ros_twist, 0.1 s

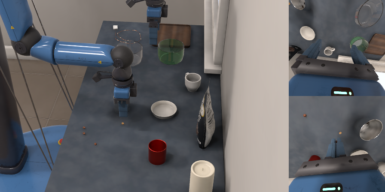R 453 -265 829, 0 0 -100, -4 100 0, 6. L 533 17 977, 0 0 -100, 0 100 0, 94. Camera 650 -1522 1882, -8 79 -61, 100 10 0

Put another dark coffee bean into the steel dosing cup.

right_twist: {linear: {x: -0.043, y: 0.201, z: 0.042}, angular: {x: 0.00, y: 0.00, z: -0.25}}
right_gripper: {position: 0.004}
left_twist: {linear: {x: 0.000, y: 0.000, z: 0.000}, angular: {x: 0.00, y: 0.00, z: 0.00}}
left_gripper: {position: 0.094}
